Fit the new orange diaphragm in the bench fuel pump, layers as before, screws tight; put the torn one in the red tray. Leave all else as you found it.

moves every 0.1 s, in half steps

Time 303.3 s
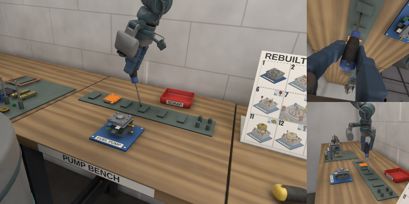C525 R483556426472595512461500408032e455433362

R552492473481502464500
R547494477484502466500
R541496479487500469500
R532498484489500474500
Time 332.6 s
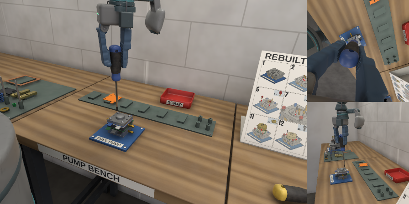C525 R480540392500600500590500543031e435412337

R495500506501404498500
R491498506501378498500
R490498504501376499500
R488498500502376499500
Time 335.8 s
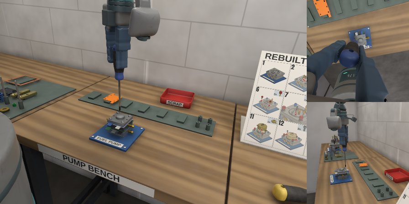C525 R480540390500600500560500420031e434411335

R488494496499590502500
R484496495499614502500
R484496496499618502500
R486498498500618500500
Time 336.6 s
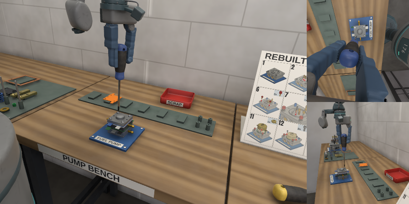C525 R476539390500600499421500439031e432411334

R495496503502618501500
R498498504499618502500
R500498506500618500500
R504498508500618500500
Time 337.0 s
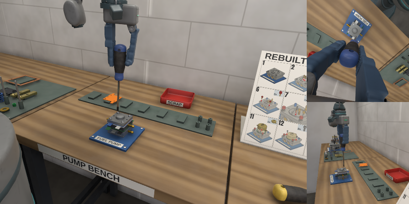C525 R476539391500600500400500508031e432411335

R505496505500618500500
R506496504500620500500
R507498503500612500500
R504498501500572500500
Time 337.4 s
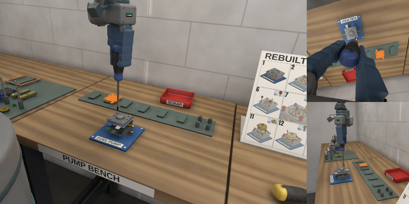C525 R478539393500600500447500585031e433411336

R501498498500528500500
R499498497
R499498497500500500500
hold
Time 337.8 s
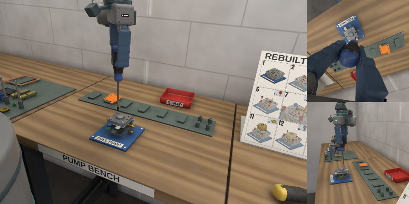C525 R478540393500600500458500591031e433412336

hold
R496498500
R495498502
R495498502
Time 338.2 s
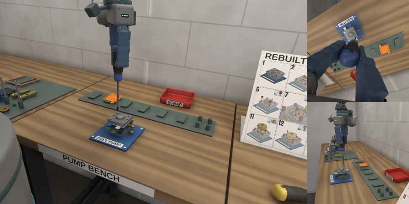C525 R478540393500600500458500591031e433412336

R497498501
R498504499500502500500
R496508498500494500500
R494506495500454500500
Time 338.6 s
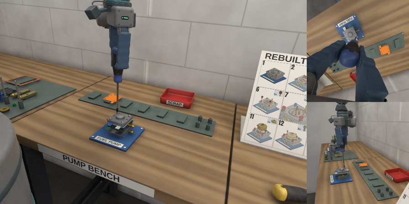C525 R478541394500600500454500589031e434412337

R492500494501410498500
R492500490501386498500
R494500489501382499500
R499498488499382498500
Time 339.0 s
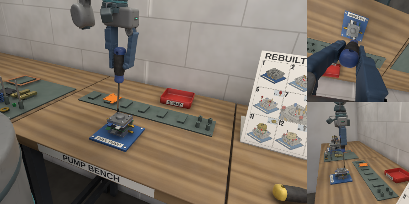C525 R476541392500600501405499530031e433412336

R502498488499382498500
R502498487498382498500
R502498488498382498500
R504498491499380496500
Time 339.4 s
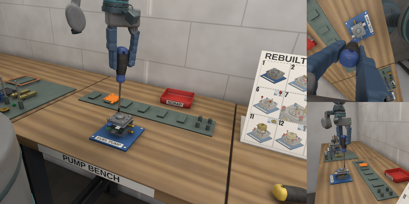C525 R477541390499600500414499449031e433411335

R506500492500380496500
R505498496500382497500
R505498496500382500500
R506496499500382500500
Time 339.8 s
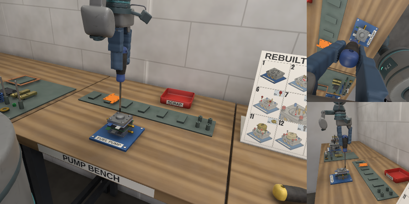C525 R479541389500600500481500402031e433411335

R508498498502382499500
R506498500502382498500
R504498501500390498500
R501496503501428498500
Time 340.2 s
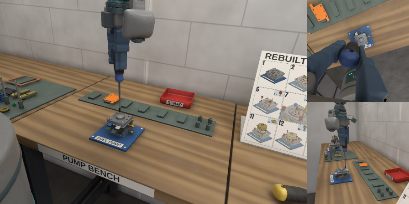C525 R480541390500600499557499418031e434412336

hold
hold
R500496497500500500500
hold
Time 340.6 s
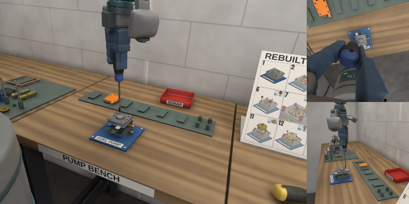C525 R480541390500600500561500421031e434412336

R498498499
hold
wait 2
R496498499
hold
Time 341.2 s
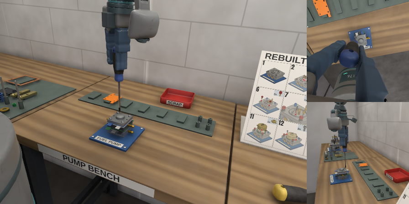C525 R480541390500600500561500421031e434412336

hold
hold
R497490498
R497484498500506500500
R494486495500546500500
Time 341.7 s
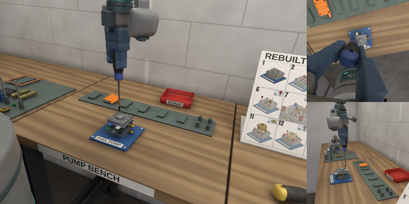C525 R480540390500600500560500420031e434411335

R489492494500590500500
R486496496499614502500
R485498499499618502500
R486498500500618502500
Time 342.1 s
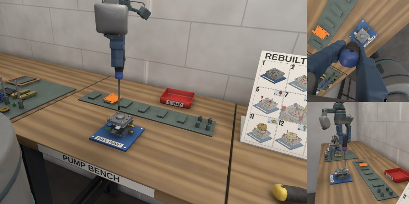C525 R478540390500600500492500400031e432411334

R488498501500616500500
R490496503500618500500
R491496505500618500500
R492496506498618501500
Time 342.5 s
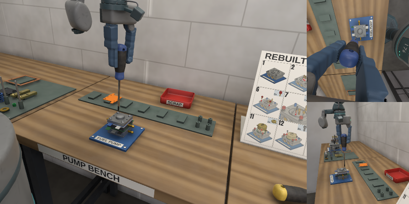C525 R476540390500600500421500439031e431411334

R495498506499618502500
R499498506500618500500
R500498506500618500500
R502496506500618500500
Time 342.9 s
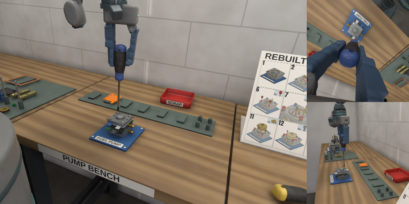C525 R476540392500600499402500518031e432411336

R503498506500620500500
R506498504500620500500
R507498503500610500500
R504496501501570499500
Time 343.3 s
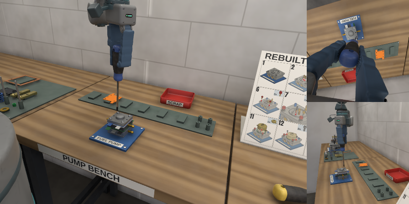C525 R477540393500600500439500580031e433412337

R501498498501528498500
hold
R497498496500502500500
hold
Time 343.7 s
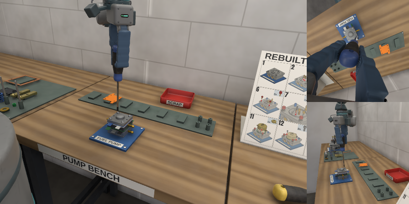C525 R478540393500600500458500591031e433412336

hold
R497498501
hold
R497504501
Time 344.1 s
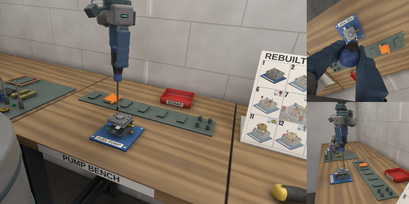C525 R478540394500600500458500591031e433412337

R496508498500492500500
R495506496500454500500
R492500494500410500500
R492500490501386498500
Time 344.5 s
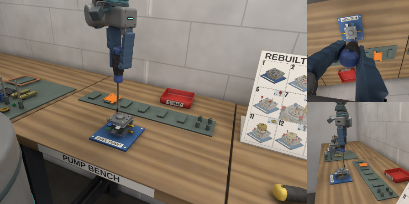C525 R477541393500600500425500567031e433412337

R494500489500380497500
R497500490499380498500
R499498487497382499500
R502498487498382498500
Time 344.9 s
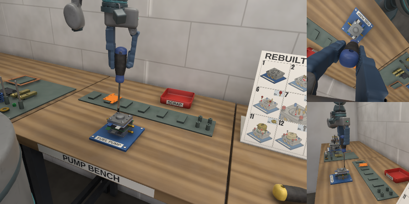C525 R476541391499600501401500488031e433411336

R504498488498382498500
R505498489499382498500
R506498492499382497500
R508498493501380496500
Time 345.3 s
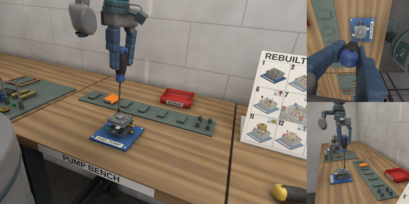C525 R477541390499600500443499418031e433411335

R507498496500380497500
R509500500501382497500
R509500502503382497500
R508500501504382498500
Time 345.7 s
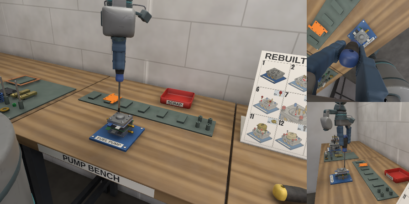C525 R479541389499600498523498403031e434412336

R505500505504390499500
R502500505504428499500
hold
R497500500506496499500
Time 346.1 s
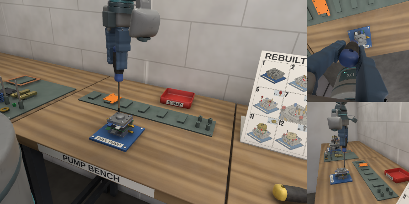C525 R480541390500600498562498421031e435412337

hold
hold
R497496500
R496494502503510500500
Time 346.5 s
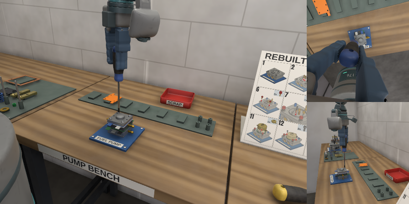C525 R480541390500600499562499421031e434412336

R493492499503550500500
R489494494500596500500
R487496494500620500500
R486498497500624500500
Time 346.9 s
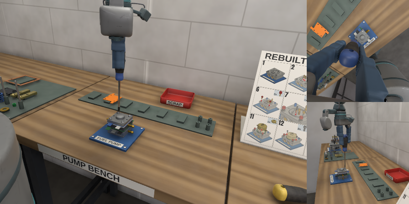C525 R479540390500600500500500400031e433411335

R486498500500624500500
R488496501498624502500
R489496504499624503500
R491498505500624500500
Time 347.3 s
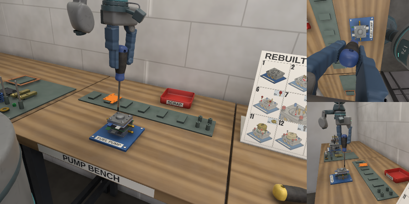C525 R477540390500600499423499437031e432411335

R493498507500624500500
R494496508500624500500
R496496509500624500500
R499498508500624500500
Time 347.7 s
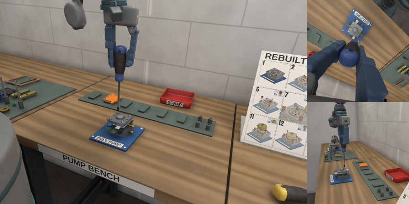C525 R476540392500600499402500519031e432411336

R502498506500624500500
R504498505500624500500
R505498504500624500500
R506498503500626500500
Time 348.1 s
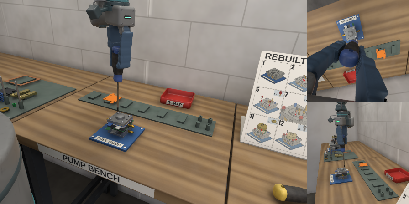C525 R477541394500600499443500582031e433412337

R507496500500626500500
R509496499500624500500
R509496495500624500500
R508498494500624498500
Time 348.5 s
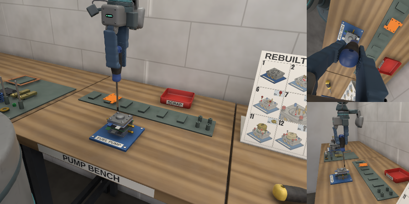C525 R479540394500600500528500596031e434412337

R506498490499624498500
R503496489499624498500
R502496490498624501500
R500496490499624502500
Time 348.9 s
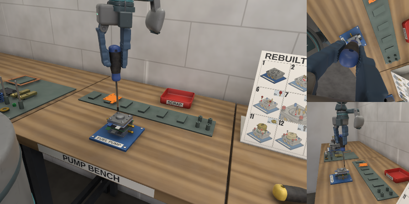C525 R480540392500600500596500529031e434412337

R499498488500624500500
R496498487498618500500
R496498492498576500500
R497498497500530500500
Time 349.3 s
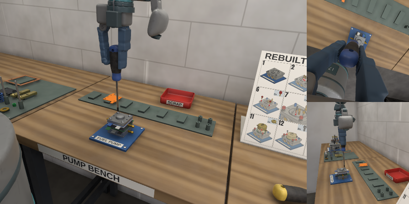C525 R480540390500600500594500465031e434412336

R500498500500504500500
R499498498
R497498499500500500500
hold
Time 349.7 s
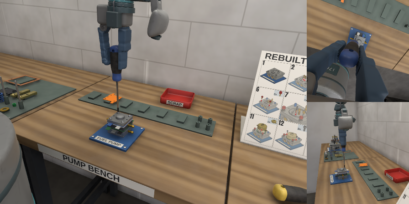C525 R480541390500600499593500463031e434412336

R497496499
hold
R497498499
R497504499500502500500
R497508499500494500500
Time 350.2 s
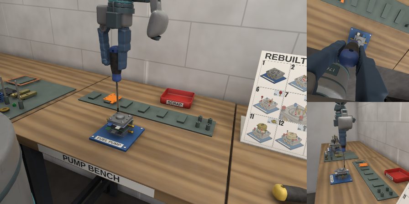C525 R480541390500600499593500463031e434412336

R499506503502452499500
R500502504502406499500
R498500507502382500500
R496500508502376500500
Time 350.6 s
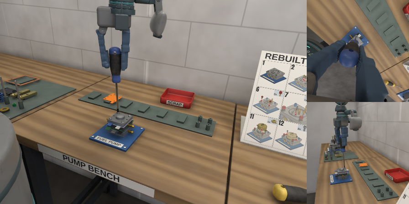C525 R480542392500600500597500525031e435412337

R495500507502376498500
R493500506503376499500
R491500506501376498500
R490502504501376499500
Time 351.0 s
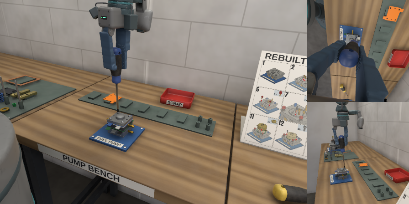C525 R479542393500600500543500591031e435413338

R488502503502376499500
R487502500502376499500
R488502497502376500500
R488502497500376500500
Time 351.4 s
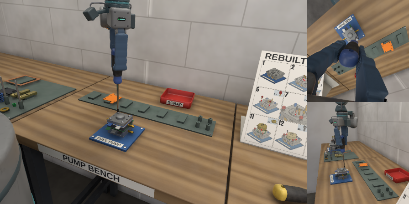C525 R477542393501600500458500591031e434412338

R489502494500376500500
R489502491500374500500
R491502489501376501500
R492502488500376500500
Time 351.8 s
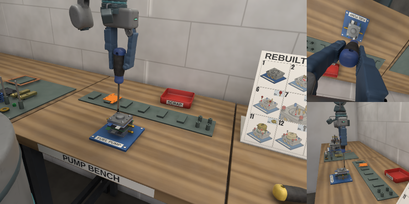C525 R476542392500600500403500526031e433412337

R494502489500376500500
R496502488500376500500
R499502488500376500500
R502502488500376500500
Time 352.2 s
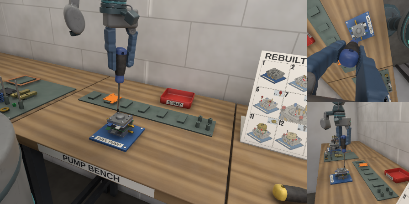C525 R476542390500600501418501443031e432411335

R503502490500376500500
R505502491500384500500
R501502494499424498500
R498502496499468498500
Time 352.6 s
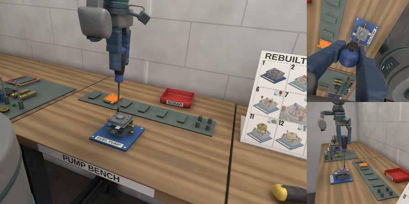C525 R477542389500600500470500405031e433411335

hold
hold
R497494497
R497488497500508500500
R495486497500546500500
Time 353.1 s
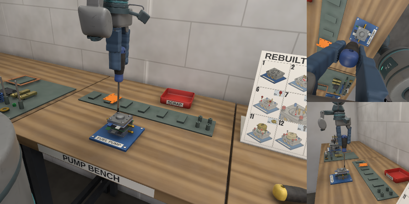C525 R477541389500600500471500404031e432411334

R492490500498590501500
R491496504498614501500
R493498507500618500500
R496498507501618501500
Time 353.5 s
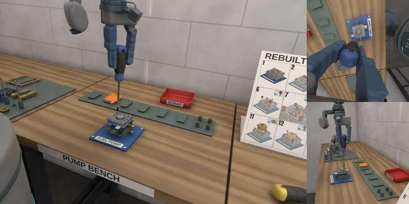C525 R476540390500600499414500448031e432411335

R497496508502618501500
R499498508499618502500
R501498508500618500500
R502498506500618500500
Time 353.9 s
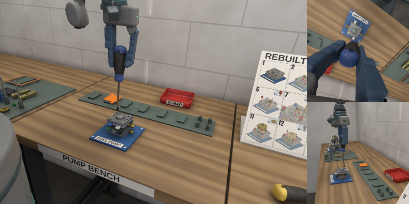C525 R476540392500600500404500529031e432411336

R504496505500618500500
R505496504500618500500
R505498503500618500500
R507498500500618500500
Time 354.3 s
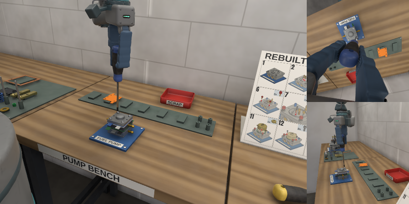C525 R477540393500600500448500586031e433412337

R507498499500618500500
R507496498500618500500
R506496496500612500500
R504498497500572500500
